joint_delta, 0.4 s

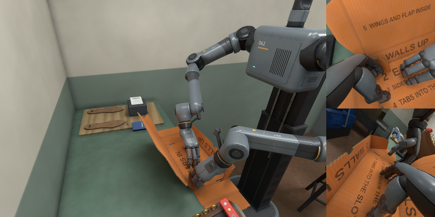R joints 52 37 -83 91 78 -32 -29, 491 26 876, 2 3 -100, 9 100 3, 96, tips 17 -12 121, 29 107 123, 6 107 124, -18 107 121. L joints 12 43 -36 104 42 -61 53, 511 165 911, -30 -39 -87, -94 -5 34, 51, tips 17 -12 124, 26 -79 125, 6 -81 124, -16 -81 121. Torso joints 819. Base. Camera 847 588 1495, -30 -82 -48, -94 34 2

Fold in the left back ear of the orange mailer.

R500487491478510488489491t501505501i500500500m500488503r499501500 L490520515517521494491501t500500500i500498499m500500500r500500500 T499 B500500500
